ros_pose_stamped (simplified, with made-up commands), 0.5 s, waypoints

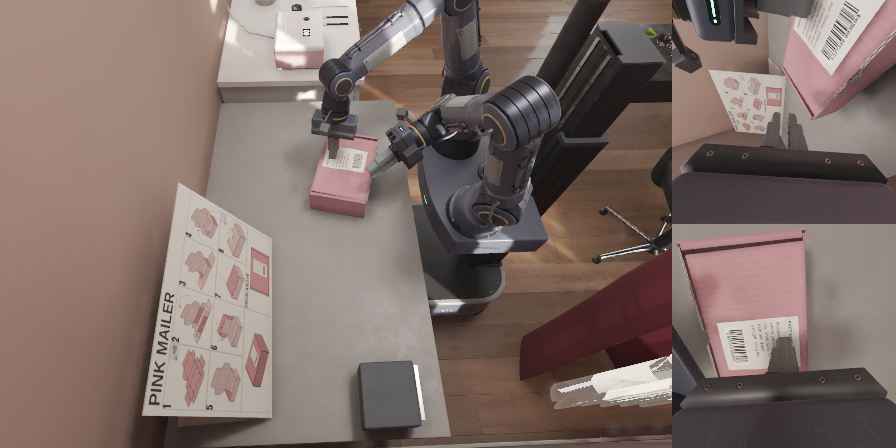R 457 6 87, 4 14 -99, 97 -24 1, 0. L 362 115 146, 81 40 -42, -47 1 -89, 10. Base. Camera 484 699 878, -3 -51 -86, -100 4 1
right_pose: {position: {x: 0.4567, y: 0.0061, z: 0.0866}, orientation: {x: -0.785, y: -0.616, z: -0.058, w: 0.041}}
right_gripper: {position: 0.0000}
left_pose: {position: {x: 0.3624, y: 0.1146, z: 0.1463}, orientation: {x: -0.665, y: 0.518, z: -0.232, w: 0.484}}
left_gripper: {position: 0.0102}
base: {forward: 0.0000, left: 0.0000, turn_left: 0.000}

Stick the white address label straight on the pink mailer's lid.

right_pose: {position: {x: 0.4564, y: 0.0064, z: 0.0794}, orientation: {x: -0.785, y: -0.615, z: -0.060, w: 0.044}}
left_pose: {position: {x: 0.3760, y: 0.1545, z: 0.1535}, orientation: {x: -0.697, y: 0.474, z: -0.199, w: 0.501}}
base: {forward: -0.0002, left: 0.0001, turn_left: 0.000}
